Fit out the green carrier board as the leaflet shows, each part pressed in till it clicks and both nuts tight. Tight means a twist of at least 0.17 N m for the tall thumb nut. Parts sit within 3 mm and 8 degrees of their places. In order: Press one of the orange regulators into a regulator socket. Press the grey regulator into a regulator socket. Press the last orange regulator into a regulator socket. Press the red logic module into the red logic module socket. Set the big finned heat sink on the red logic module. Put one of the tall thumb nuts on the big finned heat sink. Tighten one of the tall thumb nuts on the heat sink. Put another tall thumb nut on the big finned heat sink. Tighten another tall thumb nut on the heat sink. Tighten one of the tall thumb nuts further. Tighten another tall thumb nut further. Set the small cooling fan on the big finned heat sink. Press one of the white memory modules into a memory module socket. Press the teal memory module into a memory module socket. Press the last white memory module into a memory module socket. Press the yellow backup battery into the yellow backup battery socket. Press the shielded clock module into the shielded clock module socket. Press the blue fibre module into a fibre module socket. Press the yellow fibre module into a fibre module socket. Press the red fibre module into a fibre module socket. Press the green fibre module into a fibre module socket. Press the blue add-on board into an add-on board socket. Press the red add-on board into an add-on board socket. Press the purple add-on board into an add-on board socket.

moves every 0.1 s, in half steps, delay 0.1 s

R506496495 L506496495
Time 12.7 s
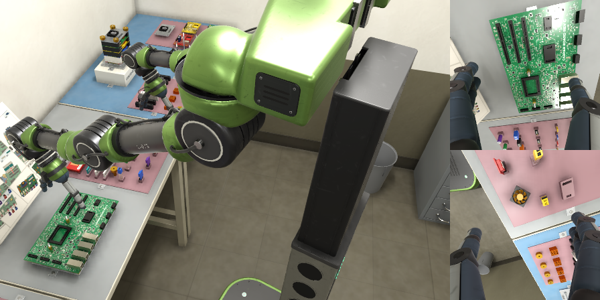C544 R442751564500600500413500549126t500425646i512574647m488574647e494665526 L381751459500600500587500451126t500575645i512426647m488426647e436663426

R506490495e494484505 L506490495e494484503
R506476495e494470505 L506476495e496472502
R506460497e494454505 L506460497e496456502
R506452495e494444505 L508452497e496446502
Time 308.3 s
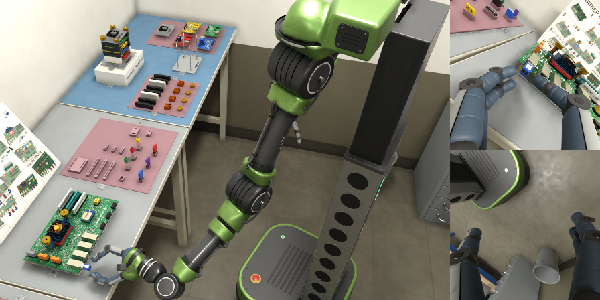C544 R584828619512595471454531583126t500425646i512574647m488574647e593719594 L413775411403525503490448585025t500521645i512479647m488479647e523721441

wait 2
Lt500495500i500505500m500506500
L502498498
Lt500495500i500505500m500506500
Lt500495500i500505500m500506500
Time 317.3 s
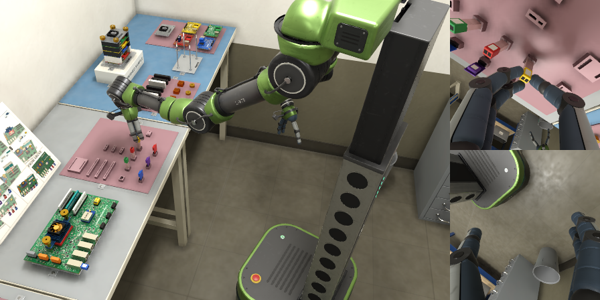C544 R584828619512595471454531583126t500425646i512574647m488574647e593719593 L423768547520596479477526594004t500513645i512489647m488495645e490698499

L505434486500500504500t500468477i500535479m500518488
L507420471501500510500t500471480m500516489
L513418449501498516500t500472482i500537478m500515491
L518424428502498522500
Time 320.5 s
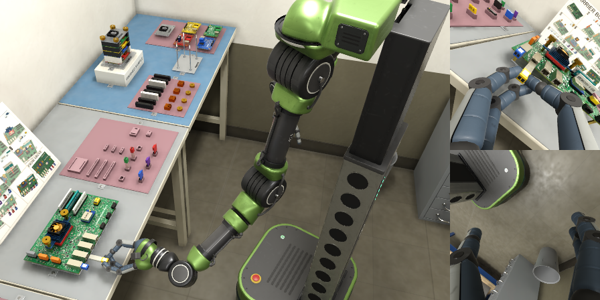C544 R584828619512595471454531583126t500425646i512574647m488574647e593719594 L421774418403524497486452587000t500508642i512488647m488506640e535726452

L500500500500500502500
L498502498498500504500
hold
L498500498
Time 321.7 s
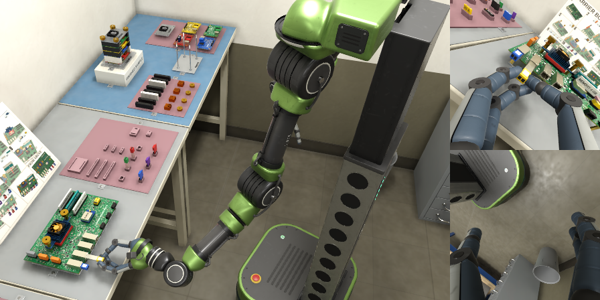C544 R584828619512595471454531583126t500425646i512574647m488574647e593719594 L417775418403522497487453587000t500508643i512488647m488506640e532725450

Lt500474485i500540471
hold
hold
L494498501
L486498503
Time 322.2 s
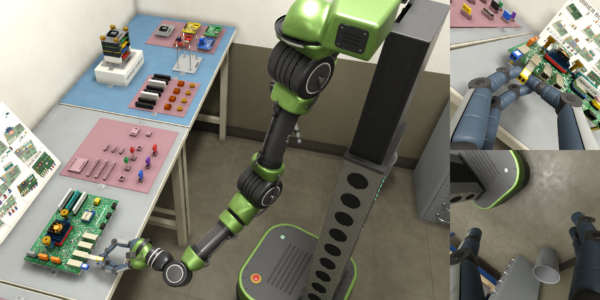C544 R584828619512595471454531583126t500425646i512574647m488574647e593719594 L417775418403522497487453587000t500508643i512488647m488506640e531725450

L478498504
L476500504
L476500504
L472500507
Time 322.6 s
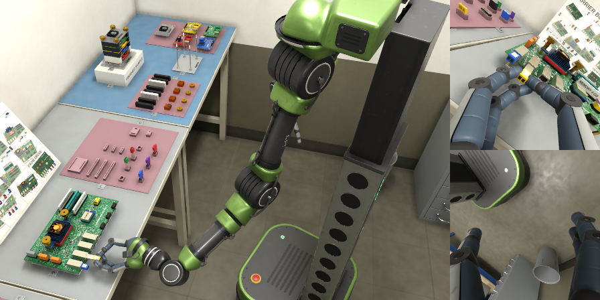C544 R584828619512595471454531583126t500425646i512574647m488574647e593719594 L414774419403522497487453587000t500508643i512488647m488506640e529724449

L470498507
L467496507t500475486
L467496507
L471496509
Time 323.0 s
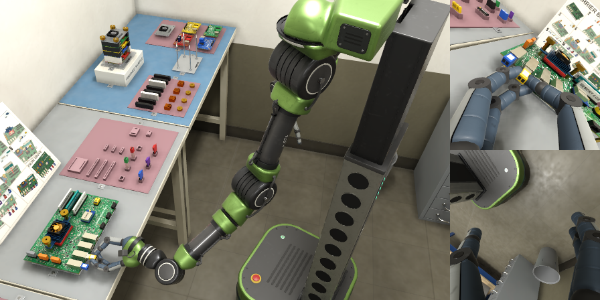C544 R584828619512595471454531583126t500425646i512574647m488574647e593719594 L410774420403522497486453587000t500508642i512488647m488506640e526723448

L475496508
L475494508t500470479i500534482
L472494507
L472496507
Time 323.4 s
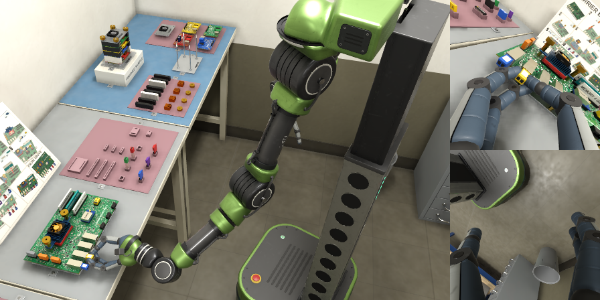C544 R584828618512595471454531583126t500425646i512574647m488574647e593719594 L408774421403522497486452587000t500506641i512486647m488506640e525723447

Lt500475483i500538479
hold
L480498500
hold
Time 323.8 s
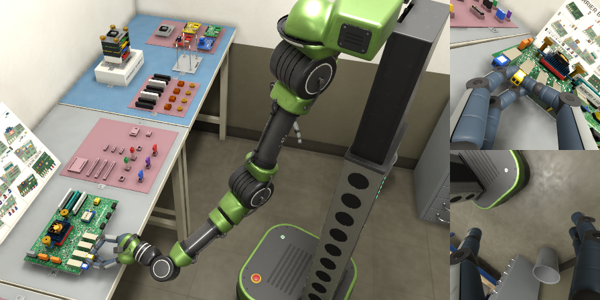C544 R584828619512595471454531583126t500425646i512574647m488574647e593719594 L407774422403522496486453587000t500502638i512483649m488506639e524723447

hold
L489500495t500488493i500522491m500507496
L499502490t500501500i500501500m500501500
L507502489t500501500i500499500m500499500
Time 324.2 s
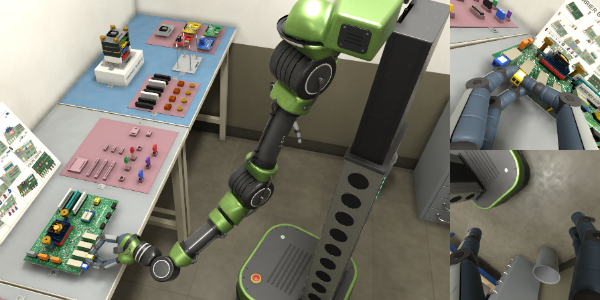C544 R584828619512595471454531583126t500425646i512574647m488574647e593719594 L407774422403522497486453587000t500503638i512483649m488506639e524723447

L513502491t500502500i500497500m500497500
L513502493t500502500i500496500m500496501
L515500493t500508502i500493499m500485503
L521494492t500510504i500495498m500480506
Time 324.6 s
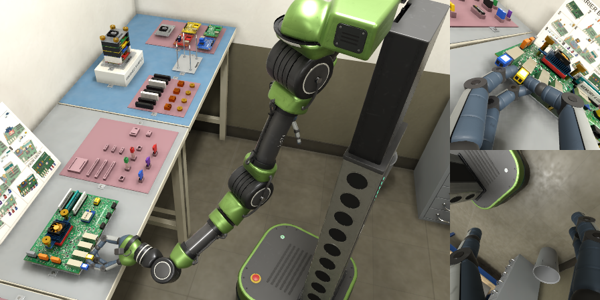C544 R584828619512595471455531583126t500425646i512574647m488574647e593719594 L408775421403522497487453587000t500506639i512481648m488505639e525723448

L529488491t500512505m500478507
L528480501500500496500t500509504i500497499m500483506
L524474518499502490500i500501500
L518468545494502482500m500496501
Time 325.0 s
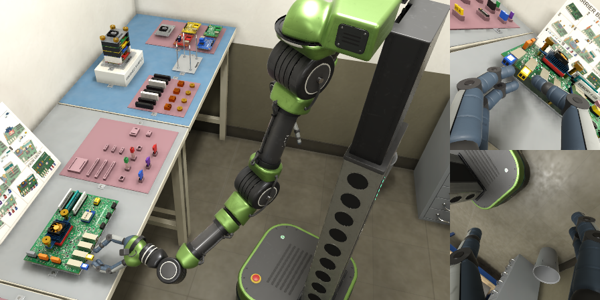C544 R584828618512595471454531583126t500425646i512574647m488574647e593719593 L413772420403524497486453587022t500519644i512477646m488482646e529725449

L516464571491502473500t500502501
L517462601490504461500i500502500
L515458623488504453500i500501500
L512460635487506447500
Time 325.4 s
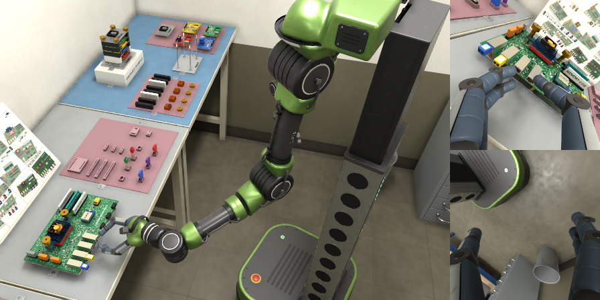C544 R584828619512595471454531583126t500425646i512574647m488574647e593719594 L416767434409542498480461590024t500521645i512480647m488480646e541727459

L511462642487504445500
L507466644487504443500
L505468646487504441500
L504472650488504439500
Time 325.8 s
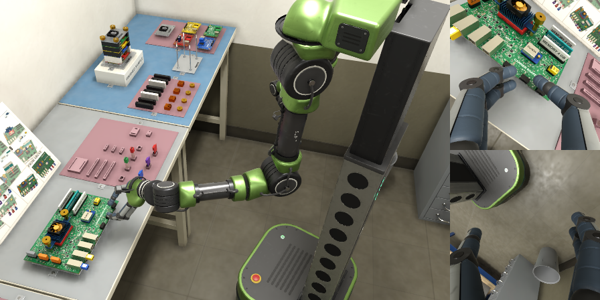C544 R584828619512595471454531583126t500425646i512574647m488574647e593719594 L418762459428569495472478593024t500521645i512480647m488480646e548728463

L504476652488502437500
L502480656488502437500
L500482657488502437500
L500486659490502435500
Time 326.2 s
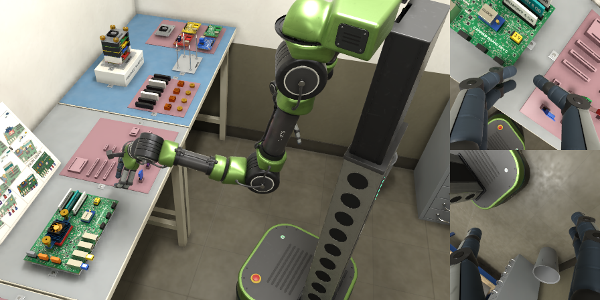C544 R584828619512595471454531583126t500425646i512574647m488574647e593719594 L419758487458590489469497595024t500521645i512480647m488480646e535727465

L500488659490500435500
L500494655490500437500
L499498645493500442500
L499504623493500450500
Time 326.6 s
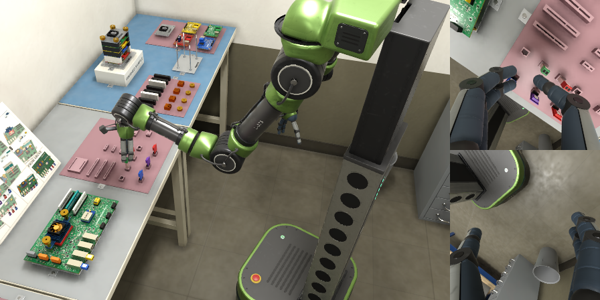C544 R584828619512595471454531583126t500425646i512574647m488574647e593719593 L420758515495598482472516595024t500521645i512480647m488480646e510718477

L501510598496500460500
L502516570497500472500
L502522546498500482500
L502530524499500490500
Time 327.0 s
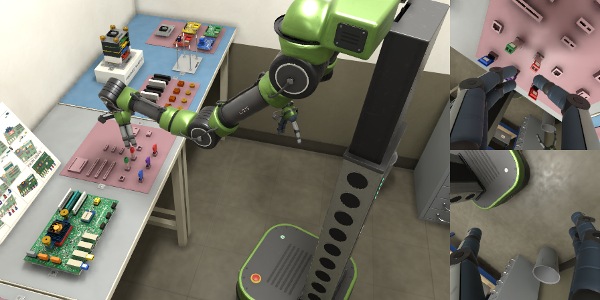C544 R584828619512595471454531583126t500425646i512574647m488574647e593719593 L420760532518596479477525594024t500521645i512480647m488480646e493705489

L501536508
L500540500
L502536498
L502524498
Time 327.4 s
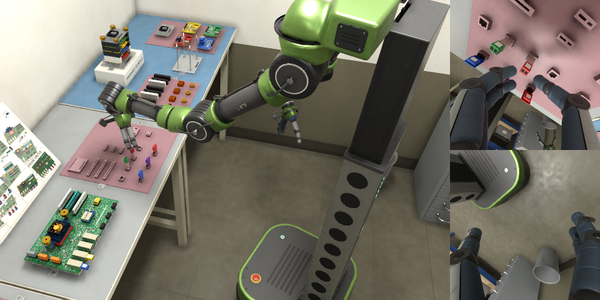C544 R584828619512595471454531583126t500425646i512574647m488574647e593719593 L420766534522595478478527594024t500521645i512480647m488480646e490701492

hold
hold
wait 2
L502500498t500495500i500505500m500504500
L502500498500500502500
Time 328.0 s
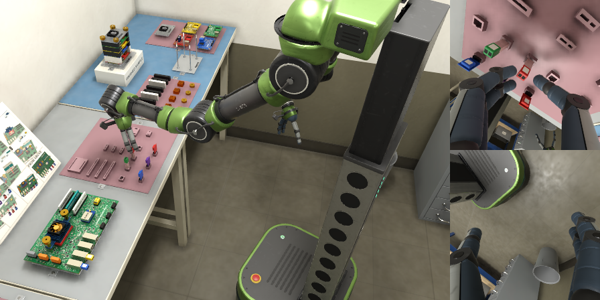C544 R584828619512595471454531583126t500425646i512574647m488574647e593719593 L420768534521595478477526594024t500521645i512480647m488480646e490701492

Lt500495500i500505500m500504500
Lt500495500i500505500m500504500
Lt500495500i500505500m500504500
Lt500495500i500505500m500504500
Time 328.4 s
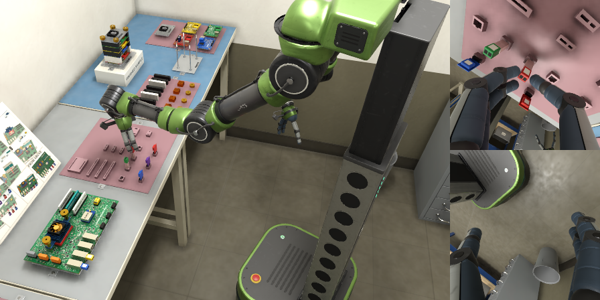C544 R584828619512595471454531583126t500425646i512574647m488574647e593719593 L420769534520595478477526594013t500515646i512485647m488485646e491702492

L502500498t500499500i500501500m500504500
Lm500504500
Lm500504500
Lm500504500
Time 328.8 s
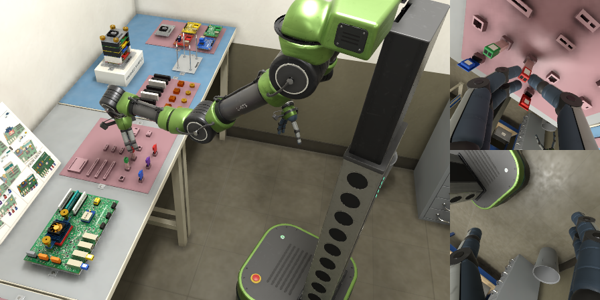C544 R584828619512595471454531583126t500425646i512574647m488574647e593719593 L420769534520595478477526594008t500513646i512486647m488489646e491702492

L502498498m500505500
L502492498t500499499i500502499m500499500
L502474498t500484493i500513495m500510495
L504452496500500502500t500471483i500524488m500520488
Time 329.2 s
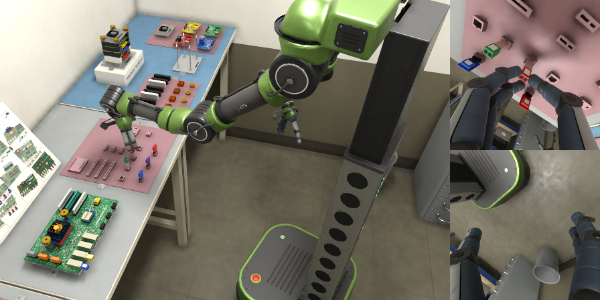C544 R584828619512595471454531583126t500425646i512574647m488574647e593719593 L420769534520595478477526594006t500513646i512487647m488493646e491702492

L507428483503498508500t500465474i500532481m500526483
L511414469503498512500t500469477i500535480m500520487
L519412444504498520500t500471480i500536479m500517489
L523422422505498528500t500472481m500516490
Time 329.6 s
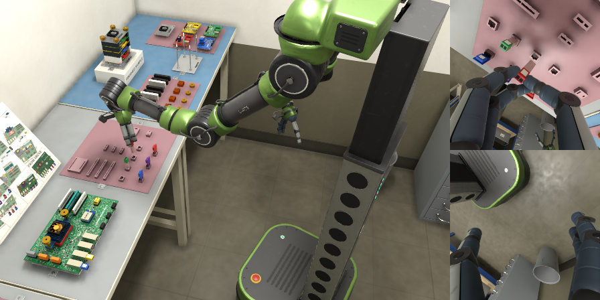C544 R584828619512595471454531583126t500425646i512574647m488574647e593719593 L421758532517596480476524594000t500506642i512485647m488504640e494705489

L531438397507498537500
L535450378508496545500
L541466358509496553500
L542478344509496559500
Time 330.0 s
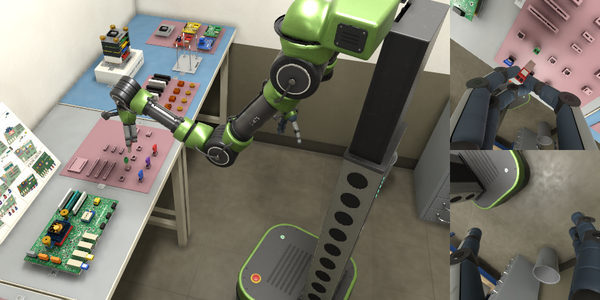C544 R584828619512595471454531583126t500425646i512574647m488574647e593719593 L425746516497599484470514594000t500506642i512485647m488504641e508717479

L543492333512496563500
L541502330512496567500
L539512330510494567500
L537522332510494567500t500473482i500537478
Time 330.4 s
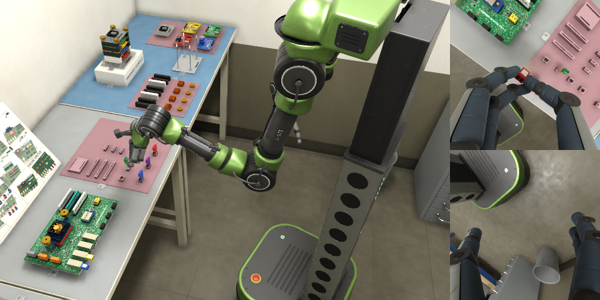C544 R584828619512595471454531583126t500425646i512574647m488574647e593719593 L430744488461592492467494594000t500506642i512485647m488504641e537727465

L530532339510492563500
L524540345512494561500
L516550350512494561500
L509560353510494561500
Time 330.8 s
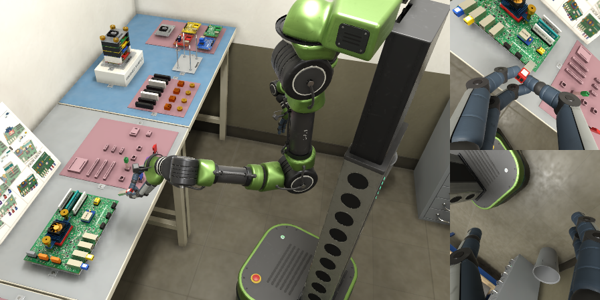C544 R584828619512595471454531583126t500425646i512574647m488574647e593719594 L435748460429571497470474592000t500506642i512486647m488504641e562727467

L499568359509492559500
L488572371509492555500
L476576396508494545500
L467574421505496536500
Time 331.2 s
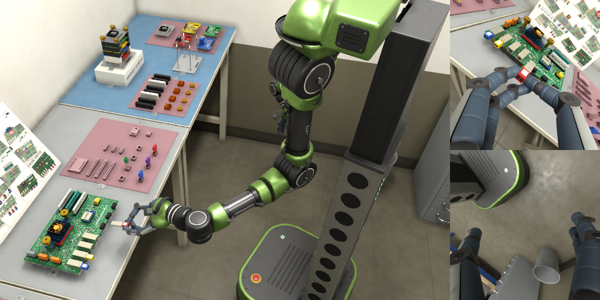C544 R584828619512595471454531583126t500425646i512574647m488574647e593719594 L434759436409542499479458589000t500506642i512486647m488504641e558727470

L461568451502496524500t500473483i500538477
L459558474501496514500
L461542493501498506500
L466526503
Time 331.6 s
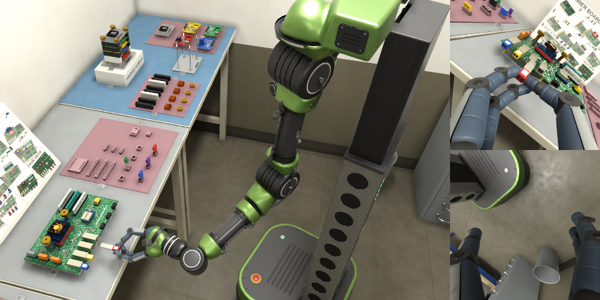C544 R584828619512595471454531583126t500425646i512574647m488574647e593719594 L427771425403525497486453587000t500506642i512486647m488504641e544728460

L478512506
hold
hold
hold
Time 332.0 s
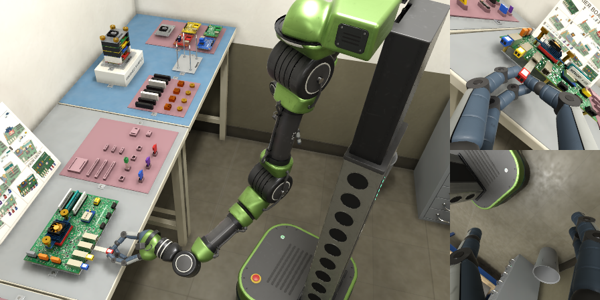C544 R584828619512595471454531583126t500425646i512574647m488574647e593719594 L423774426403524497486452587000t500506642i512486647m488504641e540727457

L498498500
L496498500
L492498501i500538476
L490500501
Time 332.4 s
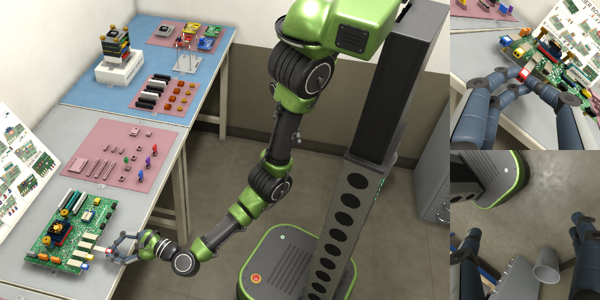C544 R584828619512595471454531583126t500425646i512574647m488574647e593719594 L422774426403524497486452587000t500506642i512486647m488504641e539727457

L488500503t500474484
L488500503
L490498503
L492498501
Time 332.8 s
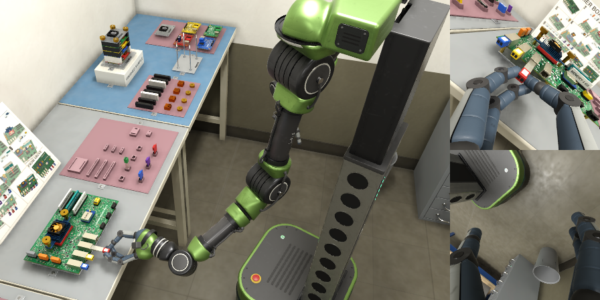C544 R584828619512595471454531583126t500425646i512574647m488574647e593719594 L420775426403524497485452587000t500506643i512486647m488504641e538727456

hold
hold
hold
L494498501i500538475
L486498503
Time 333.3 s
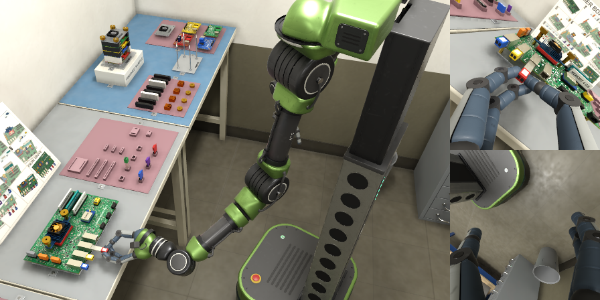C544 R584828619512595471454531583126t500425646i512574647m488574647e593719594 L419774426403524497485452587000t500506643i512486647m488504641e537727455

L478498504
L476500504
L474498504
L472498507
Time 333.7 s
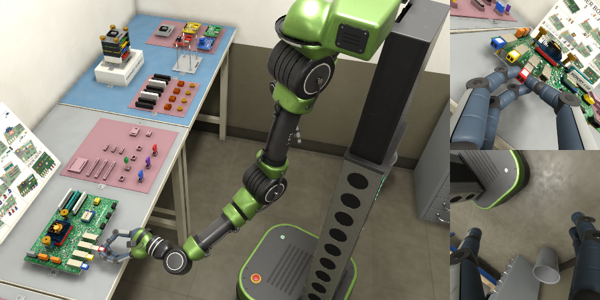C544 R584828619512595471454531583126t500425646i512574647m488574647e593719594 L416774427403524497485452587000t500506643i512486647m488504641e535726454

L470498507
L467498507t500475485i500539474
L467496507
L471496509
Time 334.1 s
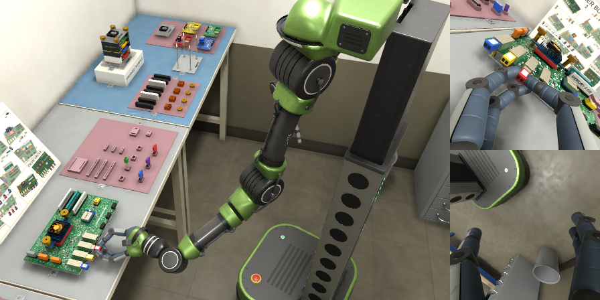C544 R584828619512595471454531583126t500425646i512574647m488574647e593719594 L412774428403524497485452587000t500506642i512486647m488504641e532726453

L475494508
L474494506t500470479i500534483
L474494506
L474496504
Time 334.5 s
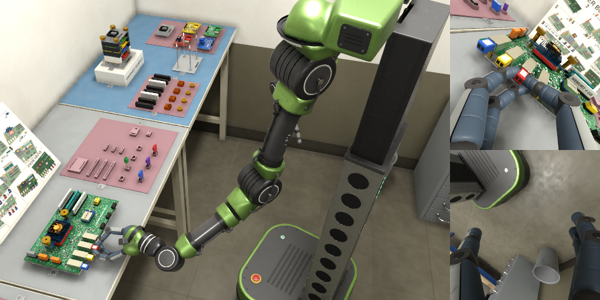C544 R584828618512595471454531583126t500425646i512574647m488574647e593719594 L410774429403525497485452587000t500504641i512484647m488504641e531725453

Lt500475482i500538480
L478498500
hold
hold
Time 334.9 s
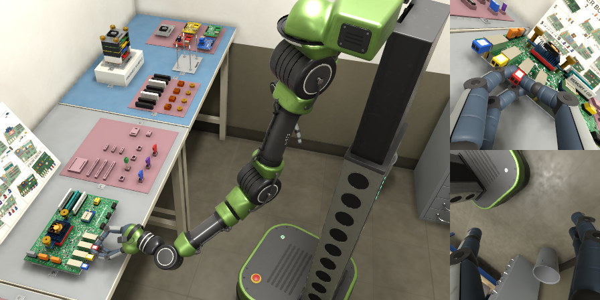C544 R584828619512595471454531583126t500425646i512574647m488574647e593719594 L409774430403524496485452587000t500500638i512481648m488505640e530725453

L489500495t500488493i500521492m500507496
L499502490t500500501i500501500m500501500
L507502489t500501500i500499500m500499500
L511502489t500502500i500497500m500498500
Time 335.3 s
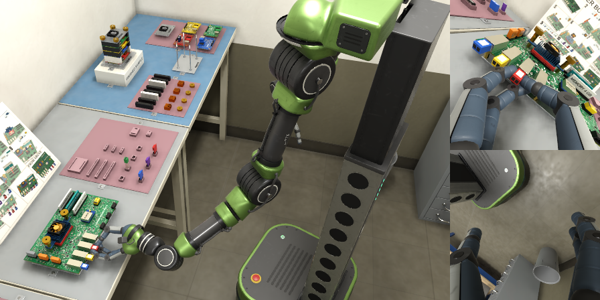C544 R584828619512595471454531583126t500425646i512574647m488574647e593719594 L409774430403524497485453587000t500502640i512480649m488504640e530725453

L513502491t500502499i500496500m500496500
L515500491t500509502i500493499m500485503
L525494490t500512504i500494499m500481506
L535488489t500514505i500496499m500479507
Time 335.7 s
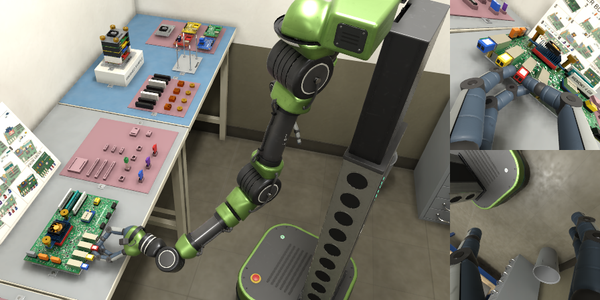C544 R584828619512595471455531583126t500425646i512574647m488574647e593719594 L411774429403524497486453587000t500506640i512478648m488501639e531725453

L536480497500500496500t500511504i500497499m500484505
L529476509497500492500i500502499
L519468536496502482500i500504500m500496501
L514464563493502470500t500502501i500504500
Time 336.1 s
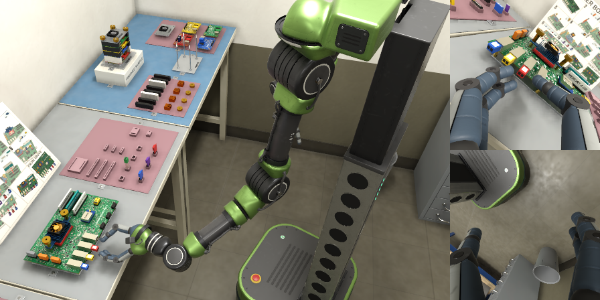C544 R584828619512595471454531583126t500425646i512574647m488574647e593719594 L417771428404527497484454587024t500520645i512476646m488481646e538727456

L510460591492504457500
L508458608489504447500
L505460616489504443500
L501464618489504443500
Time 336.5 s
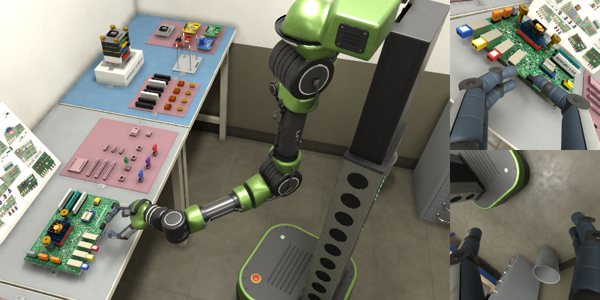C544 R584828619512595471454531583126t500425646i512574647m488574647e593719594 L418765445415552497475465590024t500521646i512479646m488480646e548728463

L499468623489504441500
L496470629488504437500
L495474639488504431500
L491476649487504427500
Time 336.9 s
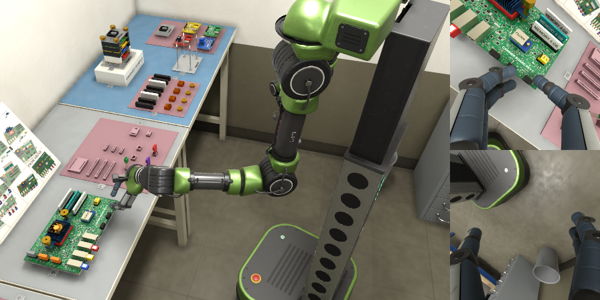C544 R584828619512595471454531583126t500425646i512574647m488574647e593719594 L418760468439579494468483593024t500521646i512479646m488480646e546728463

L490480656487504423500
L490484658485504421500
L490488654485504425500
L491494643488504431500
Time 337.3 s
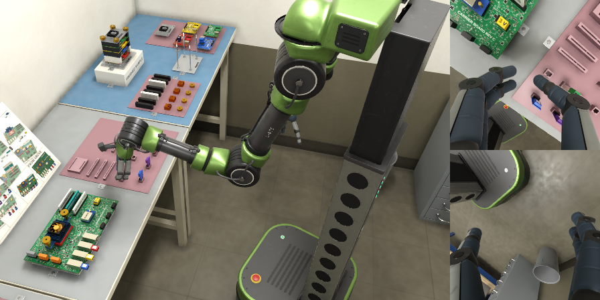C544 R584828619512595471454531583126t500425646i512574647m488574647e593719594 L418758495480597486468507595024t500521646i512479646m488480646e521723468

L493500621491502441500
L495506595492502453500
L498512566495502468500
L500520544498502478500
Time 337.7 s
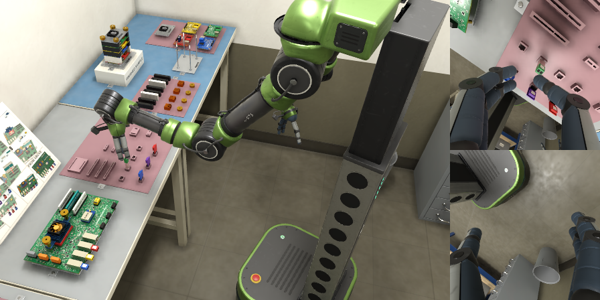C544 R584828619512595471454531583126t500425646i512574647m488574647e593719593 L417759516514597479475524594024t500521646i512479646m488480646e497710481

L502530524
L501536508
L500540500500500500500
L502536498
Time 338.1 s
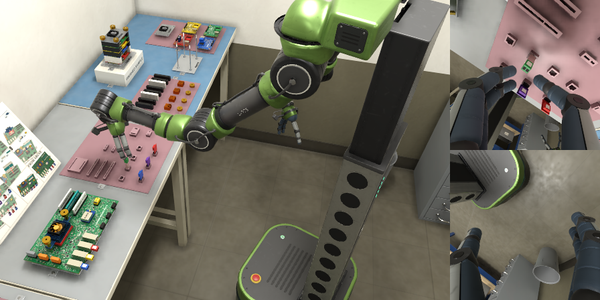C544 R584828619512595471454531583126t500425646i512574647m488574647e593719593 L417764521521595478478527594024t500521646i512479646m488480646e490704486

L502524498
hold
hold
hold
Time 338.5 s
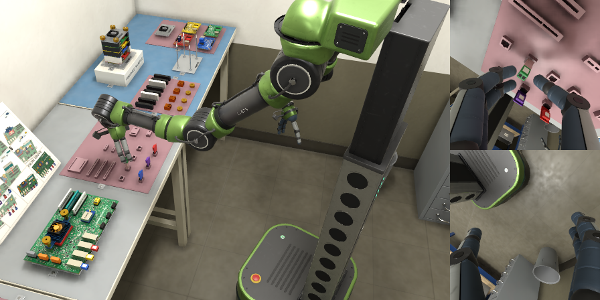C544 R584828619512595471454531583126t500425646i512574647m488574647e593719593 L417768520521595478478527594024t500521646i512479646m488480646e490704486

hold
L502500498t500495500i500505500m500505500
hold
L502500498502498502500t500495500i500505500m500505500
Lt500495500i500505500m500505500
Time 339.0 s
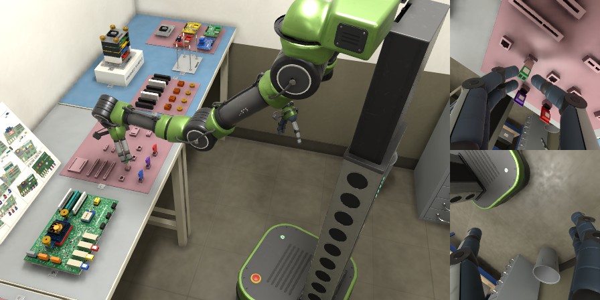C544 R584828619512595471454531583126t500425646i512574647m488574647e593719593 L417769520521595478478527594016t500517646i512483647m488484647e490704486

Lt500495500i500505500m500505500
Lt500495500i500505500m500505500
Lt500499500i500501500m500505500
L502500500m500505500
